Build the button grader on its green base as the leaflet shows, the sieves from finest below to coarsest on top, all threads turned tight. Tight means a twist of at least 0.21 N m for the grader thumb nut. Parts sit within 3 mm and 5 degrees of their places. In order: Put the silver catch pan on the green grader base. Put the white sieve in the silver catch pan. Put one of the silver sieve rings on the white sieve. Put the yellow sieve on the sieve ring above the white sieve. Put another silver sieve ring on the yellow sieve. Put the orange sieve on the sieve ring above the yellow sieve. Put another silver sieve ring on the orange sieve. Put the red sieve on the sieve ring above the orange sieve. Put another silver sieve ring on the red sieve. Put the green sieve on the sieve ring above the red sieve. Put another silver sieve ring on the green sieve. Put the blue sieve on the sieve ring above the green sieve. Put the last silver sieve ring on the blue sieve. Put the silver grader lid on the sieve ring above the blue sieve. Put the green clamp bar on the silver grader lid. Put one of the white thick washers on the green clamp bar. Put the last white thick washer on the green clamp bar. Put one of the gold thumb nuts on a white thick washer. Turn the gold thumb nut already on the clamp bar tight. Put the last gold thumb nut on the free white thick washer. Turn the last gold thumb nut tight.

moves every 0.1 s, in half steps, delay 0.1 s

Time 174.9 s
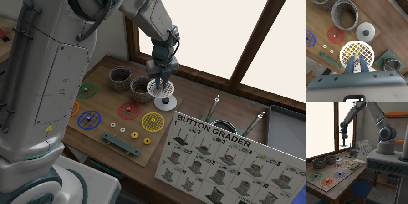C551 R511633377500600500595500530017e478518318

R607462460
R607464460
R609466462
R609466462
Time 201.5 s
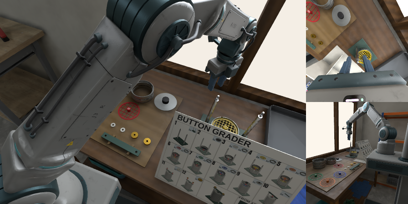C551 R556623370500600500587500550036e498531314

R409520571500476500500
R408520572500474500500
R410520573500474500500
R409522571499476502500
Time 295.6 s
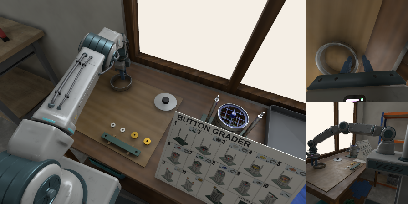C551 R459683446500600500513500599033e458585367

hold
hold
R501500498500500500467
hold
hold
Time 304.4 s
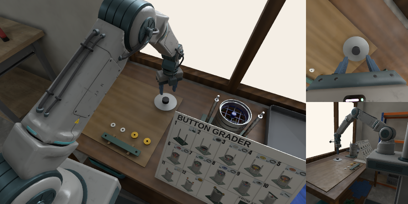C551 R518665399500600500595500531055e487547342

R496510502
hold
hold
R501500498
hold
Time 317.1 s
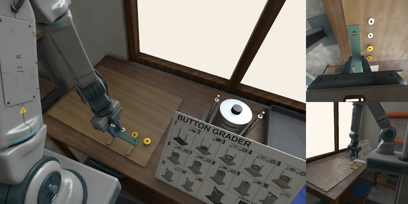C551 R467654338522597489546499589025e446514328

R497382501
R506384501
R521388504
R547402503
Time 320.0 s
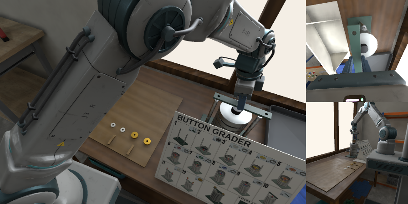C551 R576621346521597489546500589025e497528310

R507508516
R510514525
R513514529
R511516523
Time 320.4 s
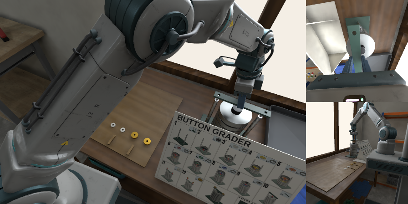C551 R578623350521597489546500589025e498530312

R509516515501498498500
R503516507
R500512500
hold
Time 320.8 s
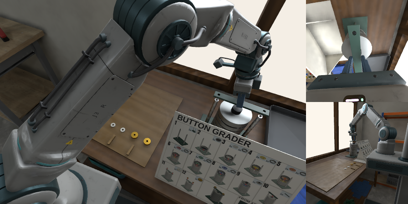C551 R580627353522597489545500589025e500533314

hold
hold
R500508500
R500518500
R500524500
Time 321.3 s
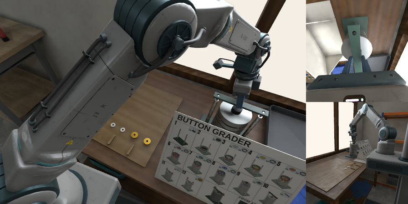C551 R579628353522597489545500589025e501534315

R500520500
R498514499
R498510499498500499518
hold
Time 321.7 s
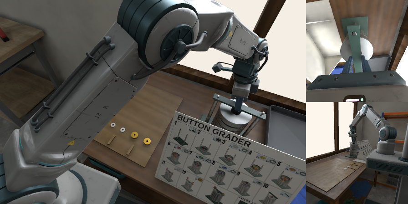C551 R580631353522597490545499589025e502535315

hold
R500498500500500500500
R500496500
R500486500
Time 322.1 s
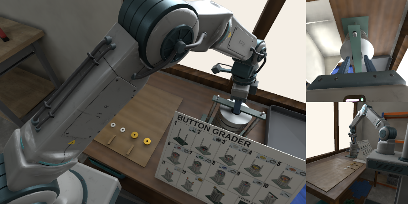C551 R579632353522597489545500589044e502536315

R500472500
R496444500
R486426500500504500500
R456430503501512503500
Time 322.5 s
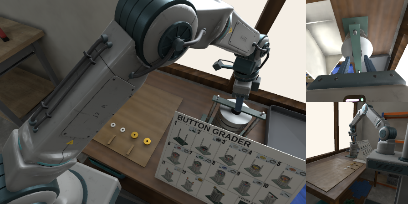C551 R579626353521597489545500589044e500533314

R424452505501518506500
R404492504503522507500
R396526504504526505500
R396548504504526505500
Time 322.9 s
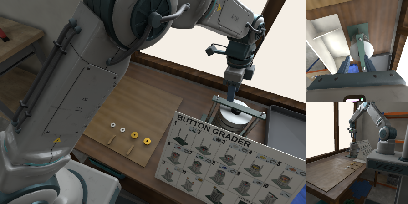C551 R566617353518598488555500584044e491524312

R395552506504526505500
R396552504503526507500
R396552504505526508500
R395552506506524506500
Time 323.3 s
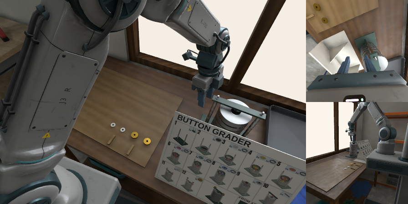C551 R545627353513598488569500572044e483519314

R395550506505524503500
R395550506504524505500
R398552505504526505500
R400552506507526504500
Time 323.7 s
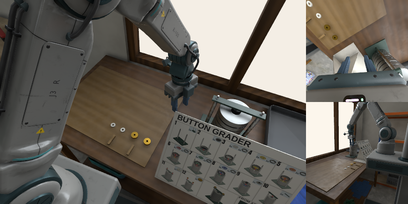C551 R524637354508599490581500559044e476517316

R397552507507526504500
R395550506505524503500
R398552505505524503500
R398552505505524503500
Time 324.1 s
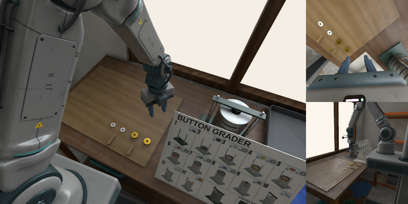C551 R503648355504600493590500543044e470517321

R398552505507526504500
R397552507508526503500
R400552506506524501500
R410556505504520500500
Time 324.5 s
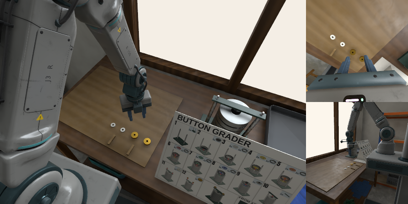C551 R482659356501600497596500526044e464519328

R427554504504518500500
R454546502503512502500
R478532501
R493518500502502501500
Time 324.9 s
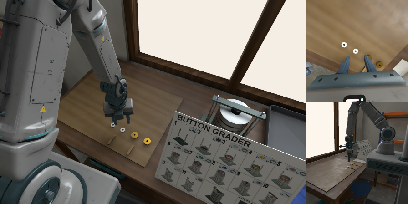C551 R467669357501600499599500514044e459525338

hold
hold
hold
R503512499
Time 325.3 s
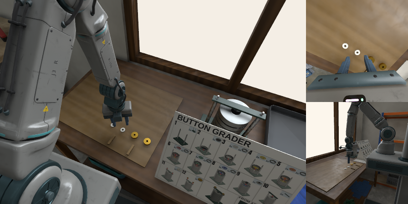C551 R466672357500600500599500513044e459527340

R502526501
R502548501
R502562501
R500556500
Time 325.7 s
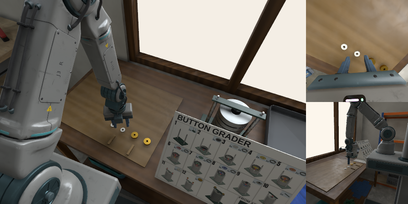C551 R466677357500600500599500513044e461531343

R500540500
R500518500
hold
hold
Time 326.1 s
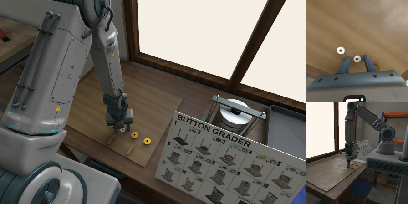C551 R466685357500600500599500513044e464539349

R500500500500500500460
R500500500500500500460
R500500500500500500464
hold
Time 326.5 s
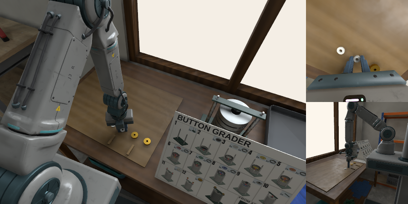C551 R466685357500600500599500513021e464539349

R500498500
R500486500
R501470498
R506442499
R512418500
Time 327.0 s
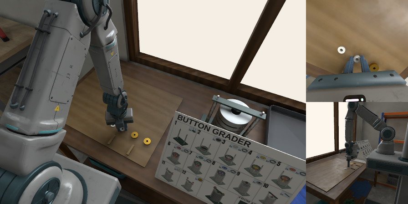C551 R466683357500600500599500513021e463537347

R530404497500498500500
R551404494
R575418490499498502500
R592434489499496502500e527462437
